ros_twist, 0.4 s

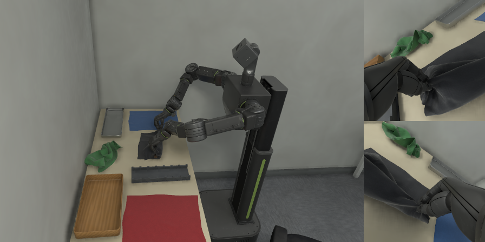R 498 -215 67, 2 14 -99, 99 -10 0, 0, tips 13 33 105, 18 43 106, 2 39 106, -11 38 102, -23 39 92. L 538 -22 60, -3 -18 -98, -100 2 3, 0, tips 13 -35 105, 18 -44 106, 3 -40 107, -10 -39 102, -23 -40 92. Base. Camera 636 1297 1069, -16 -84 -52, -99 14 7

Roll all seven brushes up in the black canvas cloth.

right_twist: {linear: {x: -0.001, y: -0.001, z: 0.000}, angular: {x: 0.00, y: 0.00, z: 0.00}}
right_gripper: {position: 0.000}
right_thumb: {thumb_x: 0.000, thumb_y: 0.000, thumb_z: 0.000}
right_index: {index_x: 0.000, index_y: 0.000, index_z: 0.000}
right_middle: {middle_x: 0.000, middle_y: 0.000, middle_z: 0.000}
right_ring: {ring_x: 0.000, ring_y: 0.000, ring_z: 0.000}
right_little: {little_x: 0.000, little_y: 0.000, little_z: 0.000}
left_twist: {linear: {x: -0.015, y: -0.001, z: -0.019}, angular: {x: 0.02, y: 0.14, z: -0.06}}
left_gripper: {position: 0.000}
left_thumb: {thumb_x: 0.000, thumb_y: 0.000, thumb_z: 0.000}
left_index: {index_x: 0.000, index_y: 0.000, index_z: 0.000}
left_middle: {middle_x: 0.000, middle_y: 0.000, middle_z: 0.000}
left_ring: {ring_x: 0.000, ring_y: 0.000, ring_z: 0.000}
left_little: {little_x: 0.000, little_y: 0.000, little_z: 0.000}
cmd_vel: {linear: {x: 0.000, y: 0.000}, angular: {z: 0.000}}
